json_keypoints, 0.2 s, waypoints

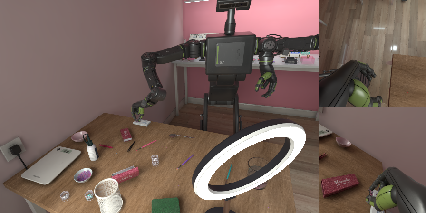R 447 -526 77, 1 -24 -97, -33 -92 23, 5, tips 15 33 125, 15 62 126, 6 44 72, -10 41 65, -21 39 58. L 402 125 226, 43 -48 -77, 29 -73 62, 47, tips 15 -16 124, 24 -77 125, 6 -78 125, -10 -40 66, -21 -39 59. Base. Camera 1346 -155 621, -87 -22 -45, -21 98 -8
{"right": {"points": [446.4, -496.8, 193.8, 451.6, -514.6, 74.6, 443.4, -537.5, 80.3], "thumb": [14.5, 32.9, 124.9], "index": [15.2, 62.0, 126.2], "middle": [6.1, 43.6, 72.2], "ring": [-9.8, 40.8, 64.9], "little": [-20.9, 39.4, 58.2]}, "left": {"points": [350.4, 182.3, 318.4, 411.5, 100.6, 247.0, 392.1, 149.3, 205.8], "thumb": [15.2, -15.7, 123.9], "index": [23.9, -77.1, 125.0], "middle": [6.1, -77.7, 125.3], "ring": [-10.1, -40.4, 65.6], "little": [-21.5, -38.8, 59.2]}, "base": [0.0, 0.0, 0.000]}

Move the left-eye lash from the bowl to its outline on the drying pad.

{"right": {"points": [421.3, -504.5, 191.0, 424.1, -510.8, 70.8, 415.8, -528.8, 73.2], "thumb": [14.8, 36.9, 124.0], "index": [16.2, 58.0, 125.2], "middle": [6.0, 43.6, 72.4], "ring": [-9.9, 40.8, 65.1], "little": [-20.6, 39.4, 58.2]}, "left": {"points": [350.6, 182.4, 318.5, 411.6, 100.8, 246.8, 392.1, 149.5, 205.8], "thumb": [15.4, -15.7, 124.0], "index": [23.9, -77.9, 124.9], "middle": [6.1, -77.7, 125.0], "ring": [-10.2, -40.4, 65.7], "little": [-21.2, -38.8, 59.3]}}
